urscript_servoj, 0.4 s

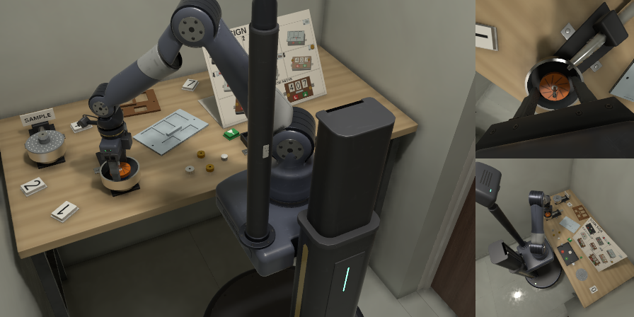R joints -56 43 86 0 52 -6, 323 390 65, 0 0 -100, 88 -47 0, 67. Torso joints 498. Base. Camera -781 544 994, 69 -33 -64, -43 -91 0
servoj([-0.9780, 0.7431, 1.4960, -0.0012, 0.9031, -0.0981])
rq_move(99)
set_torso([0.498])
set_base([0.000, 0.000, 0.0000])

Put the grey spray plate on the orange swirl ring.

servoj([-0.8947, 0.5961, 1.5491, -0.0016, 0.9942, -0.1192])
set_base([0.000, 0.000, -0.0001])
